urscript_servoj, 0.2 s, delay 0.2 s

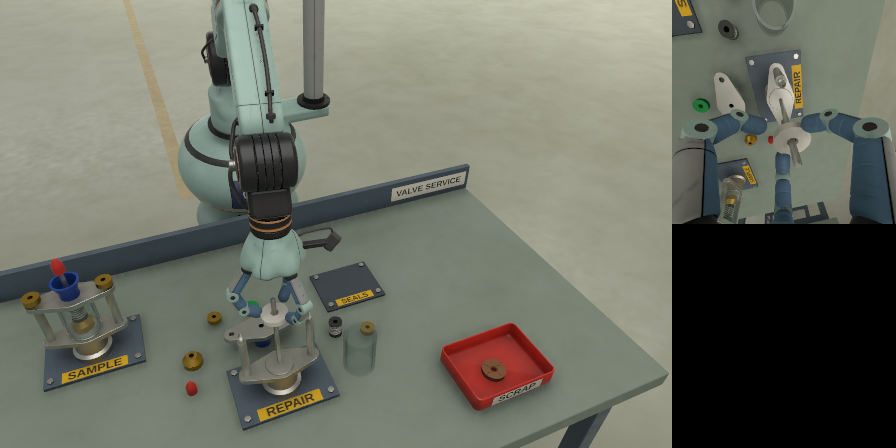R joints 10 39 84 -1 45 29, 593 -112 977, 12 -5 -99, 78 -62 12, 44, tips 0 -29 134, 27 14 134, -27 14 135. Torso joints 315. Base. Camera 1126 -243 1566, -73 31 -61, 40 92 0
servoj([0.1735, 0.6797, 1.4700, -0.0237, 0.7870, 0.5116])
rq_move(177)
set_thumb([0.000, -0.029, 0.134])
set_index([0.027, 0.014, 0.134])
set_middle([-0.027, 0.014, 0.135])
set_torso([0.315])
set_base([0.000, 0.000, 0.0000])

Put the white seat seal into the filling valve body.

servoj([0.1405, 0.6357, 1.7668, -0.3977, 0.2671, 0.9117])
rq_move(203)
set_index([0.023, 0.014, 0.134])
set_middle([-0.023, 0.013, 0.134])
